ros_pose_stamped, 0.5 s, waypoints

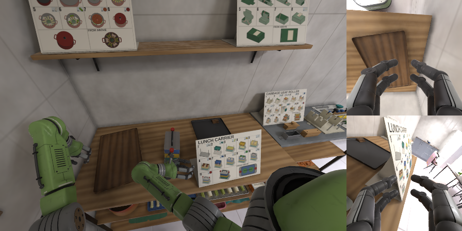R 414 -221 1026, -4 -94 -34, -90 -11 42, 28, tips 19 -22 147, 18 22 147, -18 22 146, -18 -22 147. L 592 290 1110, 17 3 -99, 16 99 6, 27, tips 18 21 147, 18 -21 147, -18 -22 147, -18 22 147. Base. Camera 113 -27 1684, 72 -25 -64, -32 -95 0
right_pose: {position: {x: 0.4144, y: -0.2211, z: 1.0263}, orientation: {x: 0.688, y: -0.446, z: 0.289, w: 0.494}}
right_gripper: {position: 0.0285}
right_thumb: {thumb_x: 0.0187, thumb_y: -0.0224, thumb_z: 0.1469}
right_index: {index_x: 0.0184, index_y: 0.0221, index_z: 0.1465}
right_middle: {middle_x: -0.0184, middle_y: 0.0217, middle_z: 0.1465}
right_ring: {ring_x: -0.0184, ring_y: -0.0217, ring_z: 0.1465}
left_pose: {position: {x: 0.5916, y: 0.2904, z: 1.1102}, orientation: {x: 0.082, y: 0.993, z: 0.022, w: 0.083}}
left_gripper: {position: 0.0266}
left_thumb: {thumb_x: 0.0184, thumb_y: 0.0214, thumb_z: 0.1467}
left_index: {index_x: 0.0184, index_y: -0.0212, index_z: 0.1466}
left_middle: {middle_x: -0.0184, middle_y: -0.0215, middle_z: 0.1466}
left_ring: {ring_x: -0.0184, ring_y: 0.0216, ring_z: 0.1468}
base: {forward: 0.0000, left: 0.0000, turn_left: 0.000}

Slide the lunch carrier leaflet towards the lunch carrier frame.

right_pose: {position: {x: 0.4113, y: -0.2179, z: 1.0283}, orientation: {x: 0.687, y: -0.448, z: 0.287, w: 0.495}}
right_gripper: {position: 0.0289}
right_thumb: {thumb_x: 0.0187, thumb_y: -0.0230, thumb_z: 0.1461}
right_index: {index_x: 0.0184, index_y: 0.0228, index_z: 0.1461}
right_middle: {middle_x: -0.0184, middle_y: 0.0227, middle_z: 0.1465}
right_ring: {ring_x: -0.0184, ring_y: -0.0226, ring_z: 0.1463}
left_pose: {position: {x: 0.5926, y: 0.2902, z: 1.1098}, orientation: {x: 0.082, y: 0.993, z: 0.020, w: 0.080}}
left_gripper: {position: 0.0271}
left_thumb: {thumb_x: 0.0184, thumb_y: 0.0220, thumb_z: 0.1468}
left_index: {index_x: 0.0184, index_y: -0.0213, index_z: 0.1465}
left_middle: {middle_x: -0.0184, middle_y: -0.0216, middle_z: 0.1465}
left_ring: {ring_x: -0.0184, ring_y: 0.0213, ring_z: 0.1470}
base: {forward: -0.0006, left: 0.0002, turn_left: 0.000}
